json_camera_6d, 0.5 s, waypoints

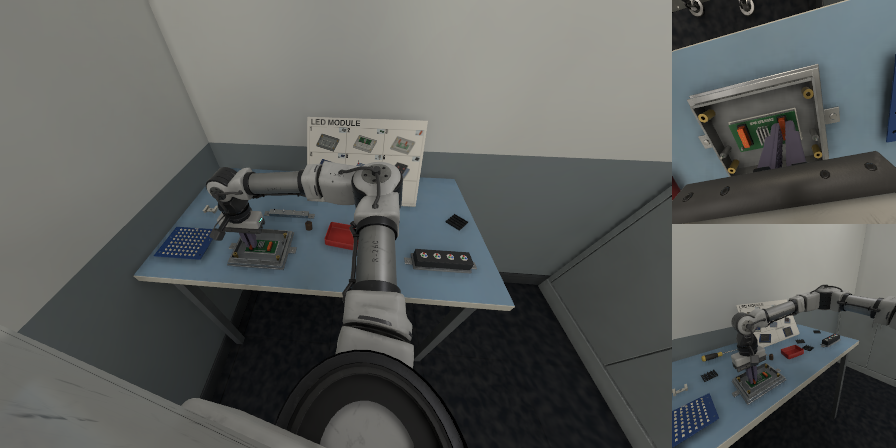R -264 59 699, 0 69 73, -100 -6 6, 7. Base. Camera 579, 0 -69 -72
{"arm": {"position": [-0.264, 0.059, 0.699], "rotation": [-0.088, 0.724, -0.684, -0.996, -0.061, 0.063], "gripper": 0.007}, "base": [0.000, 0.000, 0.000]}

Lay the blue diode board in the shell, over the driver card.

{"arm": {"position": [-0.265, 0.050, 0.690], "rotation": [-0.070, 0.725, -0.685, -0.997, -0.043, 0.057], "gripper": 0.022}, "base": [0.000, 0.000, 0.000]}
